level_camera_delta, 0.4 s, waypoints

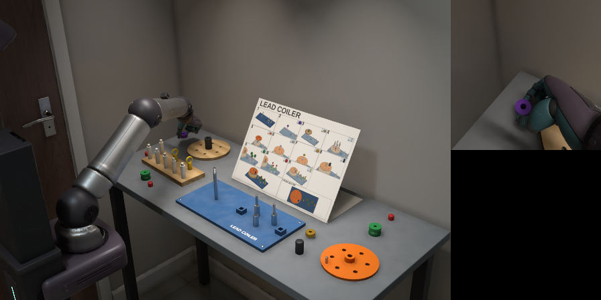R -211 890 1990, -36 89 28, 61 0 79, 18, tips 16 23 124, 15 70 125, 6 44 65, -10 41 57, -22 41 52. Base. Camera 1733, -2 44 90, 100 5 0

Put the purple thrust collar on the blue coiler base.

R530460400500500500485t500509498i501492498m500501500r500500500l500501500 B500499500
